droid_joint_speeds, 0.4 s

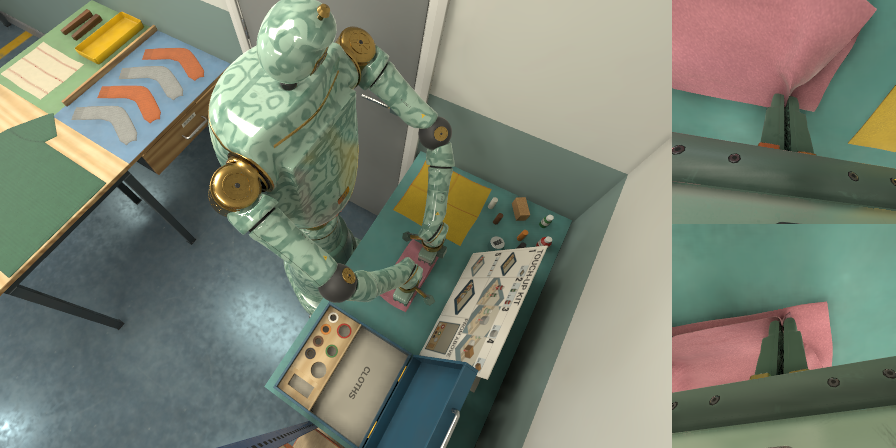R joints 62 8 -120 59 80 -51 85, 439 -78 30, 15 1 -99, 1 -100 -1, 3. L joints 61 7 -118 58 79 -54 -95, 444 81 30, 15 1 -99, 0 100 1, 3. Torso joints 519. Base. Camera 476 -451 1288, -28 34 -90, 84 54 -6

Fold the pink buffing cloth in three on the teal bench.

[0.01, 0.01, 0.00, 0.02, -0.02, -0.01, 0.03, 0.95, 0.01, 0.01, 0.00, 0.03, -0.03, 0.00, 0.03, 0.95, 0.000, 0.000, 0.000, 0.000]
